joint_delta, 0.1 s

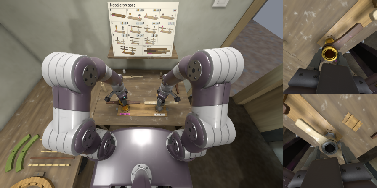R joints -9 8 23 121 0 29 -44, 348 -146 148, -1 0 -100, 79 -61 0, 70. L joints -11 2 33 114 0 31 -44, 349 134 148, 0 0 -100, -81 -58 0, 51. Torso joints 654. Base. Head 0 57. Camera 11 0 756, 55 0 -84, 0 -100 0

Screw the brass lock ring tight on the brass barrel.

R499499497502497501224500 L499498501498498504222495 T498 B500500500 E499500
